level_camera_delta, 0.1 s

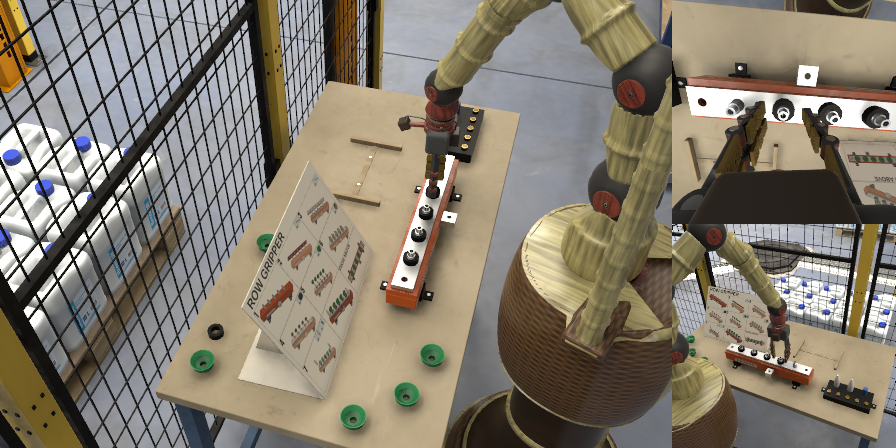R 209 1184 1273, 0 100 1, -19 1 -98, 52. Base. Camera 2136, -2 72 69, 100 2 0

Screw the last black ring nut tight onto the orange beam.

R478467504500494500503 B500500500
